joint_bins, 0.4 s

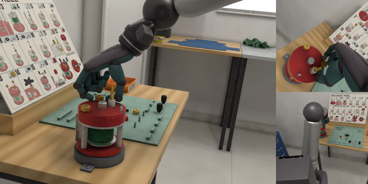R joints 36 22 27 95 -12 28 1, 602 -113 102, 1 0 -100, 99 -12 1, 13, tips 17 27 106, 17 67 108, 7 44 74, -10 40 66, -21 39 60. Torso joints 520. Base. Camera 588 554 339, -10 -95 -29, -99 8 8

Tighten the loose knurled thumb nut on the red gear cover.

171 145 173 117 152 142 47 34 128 129 128 128 128 128 128 128 128 128 128 128 128 128 128 128 128 128 128
